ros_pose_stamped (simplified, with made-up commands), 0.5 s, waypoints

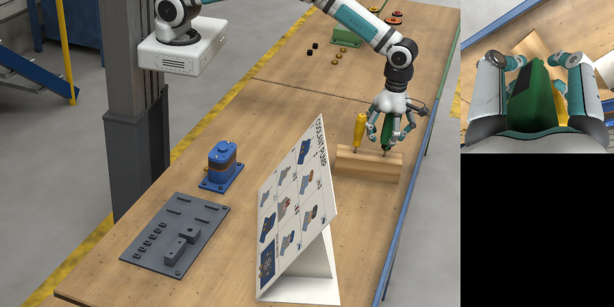R 749 -139 143, -1 0 -100, -100 -8 1, 66, tips 0 -41 146, 39 -13 147, 24 33 146, -24 33 147, -39 -12 147. Base. Camera 714 -1675 1020, -23 81 -55, 96 29 3
pose: {position: {x: 0.7489, y: -0.1389, z: 0.1432}, orientation: {x: 0.734, y: -0.679, z: -0.002, w: 0.004}}
gripper: {position: 0.0658}
thumb: {thumb_x: 0.0000, thumb_y: -0.0413, thumb_z: 0.1464}
index: {index_x: 0.0391, index_y: -0.0127, index_z: 0.1467}
middle: {middle_x: 0.0242, middle_y: 0.0331, middle_z: 0.1464}
ring: {ring_x: -0.0240, ring_y: 0.0326, ring_z: 0.1466}
little: {little_x: -0.0387, little_y: -0.0123, little_z: 0.1466}
base: {forward: 0.0000, left: 0.0000, turn_left: 0.000}

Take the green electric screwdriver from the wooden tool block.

pose: {position: {x: 0.7498, y: -0.1384, z: 0.2706}, orientation: {x: 0.734, y: -0.679, z: -0.002, w: 0.004}}
gripper: {position: 0.0662}
index: {index_x: 0.0391, index_y: -0.0126, index_z: 0.1468}
middle: {middle_x: 0.0246, middle_y: 0.0337, middle_z: 0.1465}
ring: {ring_x: -0.0244, ring_y: 0.0328, ring_z: 0.1467}
little: {little_x: -0.0391, little_y: -0.0123, little_z: 0.1467}
base: {forward: 0.0000, left: -0.0001, turn_left: 0.000}
